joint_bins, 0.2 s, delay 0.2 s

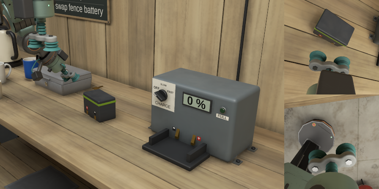R joints 151 -10 60 77 63 -68 124, 456 57 370, 0 0 -100, 79 -61 0, 40. L joints 135 -10 -61 138 -44 25 20, 426 494 168, 55 38 -75, 73 -65 20, 40. Torso joints 669. Camera 621 -578 510, 4 93 -35, 100 -4 1

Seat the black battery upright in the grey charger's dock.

128 128 128 128 128 128 128 255 126 130 130 128 128 132 119 255 128
